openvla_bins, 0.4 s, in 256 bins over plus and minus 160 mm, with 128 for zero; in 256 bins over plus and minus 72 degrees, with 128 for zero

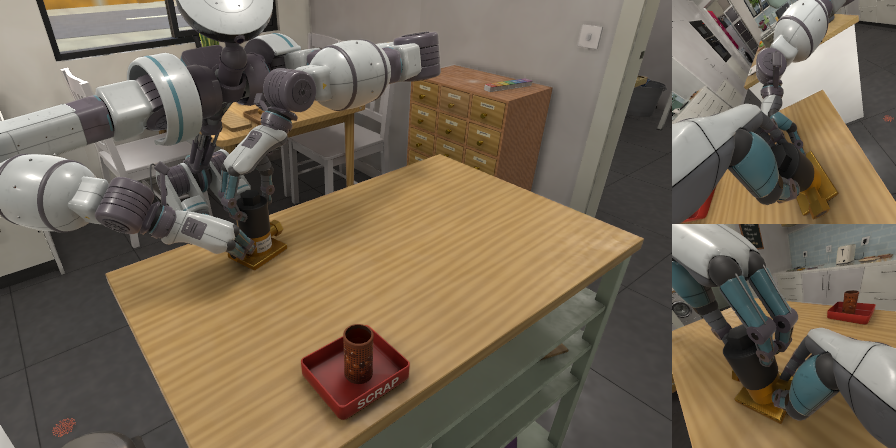R -208 50 1020, 32 34 88, 88 23 -42, 7, tips 25 39 152, 24 77 154, 9 56 79. L -181 -43 1008, 3 86 52, 67 -40 63, 59, tips 22 -17 153, 30 -98 155, 6 -96 155. Camera 1463, -3 -85 -52

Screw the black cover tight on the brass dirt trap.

128 128 128 128 128 128 0 128 128 128 128 128 128 128 128 128 128 128 128 129 158 145 95 128 128 128 128 128 128 128 128 128
